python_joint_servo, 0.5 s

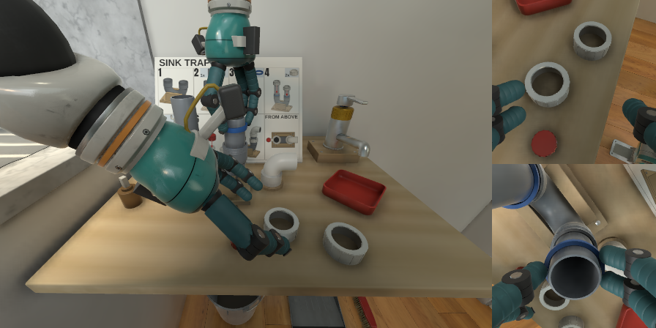R joints 94 22 -65 69 -98 96 -81, 513 26 163, 1 0 -100, 82 -57 1, 41, tips 0 -30 145, 12 28 146, -12 28 146. L joints 57 51 -62 130 -127 51 -73, 355 -16 95, 21 -67 -71, -95 -31 1, 77, tips 0 48 145, 12 -46 146, -12 -47 146. Torso joints 478. Base. Head 1 31. Camera 198 1 256, 86 1 -51, 1 -100 0
right.servo_j([1.633, 0.389, -1.127, 1.203, -1.702, 1.667, -1.413])
right.gripper.move(0.041)
right.move_thumb(0.000, -0.030, 0.145)
right.move_index(0.012, 0.028, 0.146)
right.move_middle(-0.012, 0.028, 0.146)
left.servo_j([0.990, 0.894, -1.088, 2.263, -2.212, 0.894, -1.275])
left.gripper.move(0.077)
left.move_thumb(0.000, 0.048, 0.145)
left.move_index(0.012, -0.046, 0.146)
left.move_middle(-0.012, -0.047, 0.146)
torso.move(0.478)
base.move(0.000, 0.000, 0.000)
head.move(0.009, 0.535)

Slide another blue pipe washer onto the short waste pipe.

right.servo_j([1.589, 0.379, -1.156, 1.206, -1.732, 1.619, -1.413])
right.gripper.move(0.026)
right.move_thumb(0.000, -0.018, 0.142)
right.move_index(0.012, 0.020, 0.145)
right.move_middle(-0.012, 0.020, 0.144)
left.gripper.move(0.078)
head.move(0.008, 0.535)
